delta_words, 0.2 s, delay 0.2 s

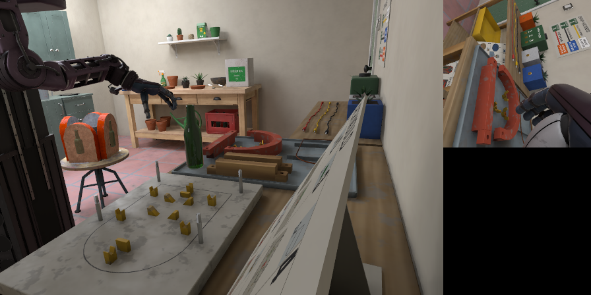R -205 146 918, 39 87 -29, 80 -16 58, 78, tips 13 -6 105, 18 85 105, 3 85 105, -11 85 102, -24 85 88. Base. Camera 321, -2 29 96, 100 6 0

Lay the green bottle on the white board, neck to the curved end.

R right 24 down 23 near 43 tipnear 14 ccw 26 tipright 16 open 1t500499500i500500500m500499500l500500500
